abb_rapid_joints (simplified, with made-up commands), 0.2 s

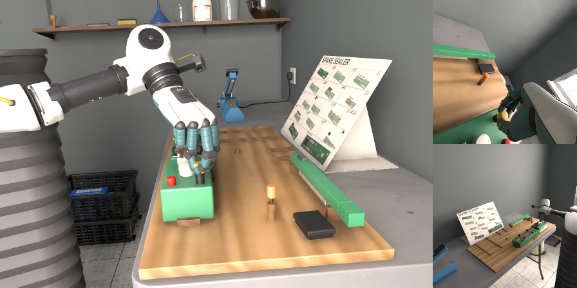R joints -5 20 110 -17 -95 74, 348 -421 118, -2 -2 -100, 28 -96 2, 7, tips 14 36 124, 24 58 125, 5 57 124, -10 43 56, -22 41 51. Torso joints 397. Base. Camera 119 -956 315, 43 86 -27, 89 -45 -5
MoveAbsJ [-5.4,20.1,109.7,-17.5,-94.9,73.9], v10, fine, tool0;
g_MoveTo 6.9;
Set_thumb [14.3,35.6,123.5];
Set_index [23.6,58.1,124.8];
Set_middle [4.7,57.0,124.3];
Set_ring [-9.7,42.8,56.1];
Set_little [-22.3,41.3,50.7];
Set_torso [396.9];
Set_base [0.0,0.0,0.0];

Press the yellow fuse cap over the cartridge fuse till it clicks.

MoveAbsJ [-5.3,20.3,110.5,-17.1,-96.1,73.6], v20, fine, tool0;
g_MoveTo 2.6;
Set_thumb [14.3,34.6,123.5];
Set_index [23.6,59.1,124.8];
Set_middle [4.7,58.0,124.3];
Set_ring [-9.9,42.2,56.8];
Set_little [-22.0,41.3,50.5];
Set_base [0.0,-0.1,0.0];
